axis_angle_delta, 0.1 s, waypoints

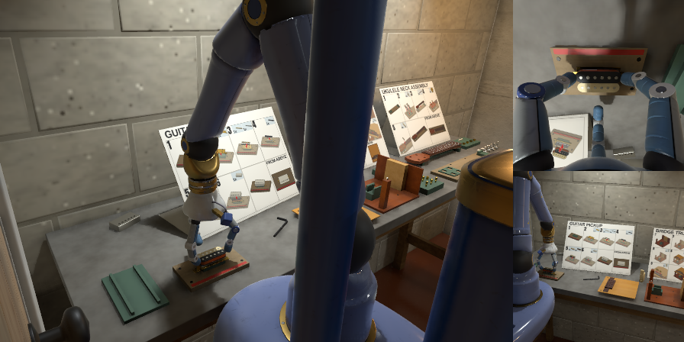R 374 68 49, -2 -2 -100, 45 89 -2, 70, tips 0 -45 146, 38 23 146, -34 19 146. Base. Camera -266 368 529, 77 -52 -38, -55 -83 2

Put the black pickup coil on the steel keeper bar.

position: 0.0 0.0 -0.3; rotation: 0.88 0.20 -0.44 0.9; gripper: 5.5; thumb: 0.0 0.4 0.0; index: -0.3 -0.5 -0.1; middle: 0.0 0.0 0.0
base: 0.0 0.0 0.0
